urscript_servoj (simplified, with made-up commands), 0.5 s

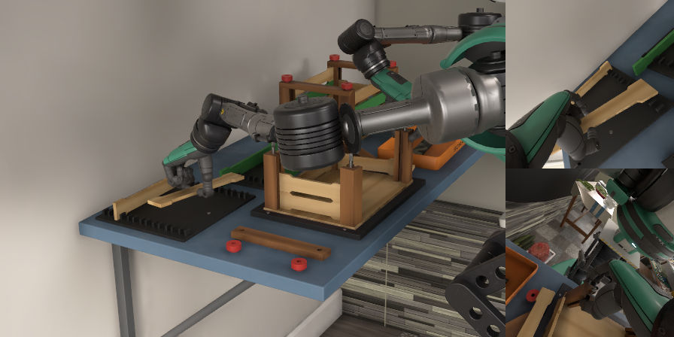R joints 89 42 -78 109 119 -110 -106, 353 -127 121, -1 0 -100, -100 1 1, 24, tips 15 26 124, 23 66 126, 6 66 125, -10 42 56, -22 41 51. L joints 91 48 -90 86 61 -51 40, 652 212 44, 0 0 -100, -99 14 0, 13, tips 18 -27 106, 18 -65 108, 6 -45 63, -10 -43 56, -22 -42 51. Torso joints 194. Base. Camera -285 1435 667, 51 -79 -35, -84 -54 -3
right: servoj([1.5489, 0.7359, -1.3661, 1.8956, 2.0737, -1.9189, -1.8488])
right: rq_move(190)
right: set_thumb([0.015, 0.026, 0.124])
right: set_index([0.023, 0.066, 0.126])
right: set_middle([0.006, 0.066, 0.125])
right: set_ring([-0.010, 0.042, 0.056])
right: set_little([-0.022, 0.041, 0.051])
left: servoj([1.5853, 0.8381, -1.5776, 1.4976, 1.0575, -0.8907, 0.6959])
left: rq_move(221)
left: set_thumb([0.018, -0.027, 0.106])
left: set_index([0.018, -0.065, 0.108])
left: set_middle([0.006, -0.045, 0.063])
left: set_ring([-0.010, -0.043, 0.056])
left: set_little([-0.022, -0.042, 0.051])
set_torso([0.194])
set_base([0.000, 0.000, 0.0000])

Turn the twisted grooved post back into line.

right: servoj([1.5496, 0.7366, -1.3659, 1.8958, 2.0750, -1.9172, -1.8460])
right: rq_move(192)
right: set_thumb([0.016, 0.026, 0.124])
right: set_ring([-0.011, 0.042, 0.056])
right: set_little([-0.021, 0.041, 0.051])
left: servoj([1.5861, 0.8387, -1.5770, 1.4980, 1.0580, -0.8912, 0.6957])
left: rq_move(255)
left: set_thumb([0.017, -0.029, 0.106])
left: set_index([0.019, -0.060, 0.105])
left: set_little([-0.021, -0.042, 0.052])
set_base([0.000, 0.000, 0.0001])
